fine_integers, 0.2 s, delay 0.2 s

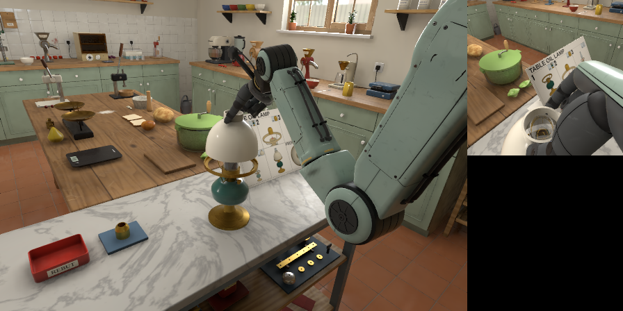R 649 -63 368, 52 29 -80, 48 -88 0, 32, tips 19 21 149, 19 90 150, 8 54 76, -14 52 67. Camera -26 415 614, 74 -53 -41, -56 -82 4
64883,-6284,36848,-27468,-7078,-9161,3218,1860,2066,14853,1893,9025,14979,783,5363,7639,-1425,5201,6736

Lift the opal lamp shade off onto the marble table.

64811,-6206,42974,-27465,-7081,-9190,1667,2172,5426,14035,2390,5767,14147,783,5365,7629,-1378,5139,6757
